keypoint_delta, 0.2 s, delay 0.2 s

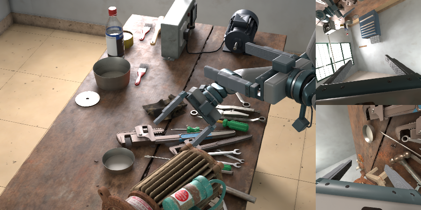R 20 1125 1254, -73 48 -49, 64 74 -23, 128. L 148 647 971, -68 13 72, -73 -1 -68, 128. Camera 1284, -1 62 78, 100 2 0

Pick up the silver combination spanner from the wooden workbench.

R510514465545575431622485466 L500500500500500500500500500
